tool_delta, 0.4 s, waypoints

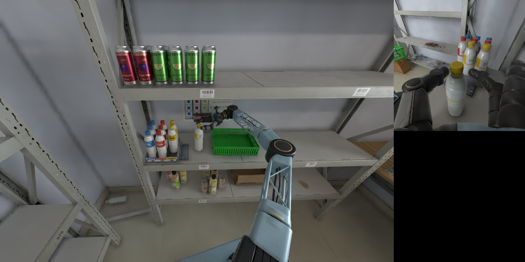R 28 507 825, -89 17 -43, -44 0 90, 44, tips 0 -36 176, 30 116 165, 0 32 178, -30 119 162. Base. Head -15 34. Camera 1651, 0 56 83, 100 0 0

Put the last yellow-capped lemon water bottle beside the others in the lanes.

R500500500500500500498t500501500i500506495m500501500r500506495 B500500500
